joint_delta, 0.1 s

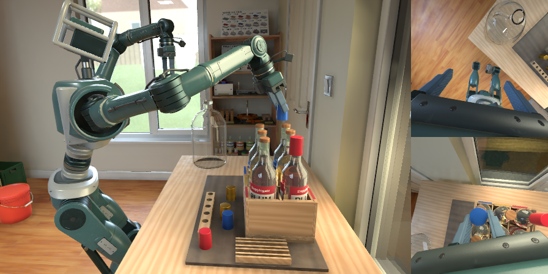R joints 114 57 -93 71 -94 84 22, 591 -441 358, 47 -7 -88, -15 -99 0, 33. L joints 154 29 -121 88 -38 99 -132, 388 151 460, 0 0 -100, 0 -100 0, 110. Torso joints 382. Base. Camera 30 -1167 509, 36 89 -26, 92 -38 -3

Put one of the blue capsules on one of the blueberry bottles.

R484484499470498482487498 L501500500500500500501500 B500500500
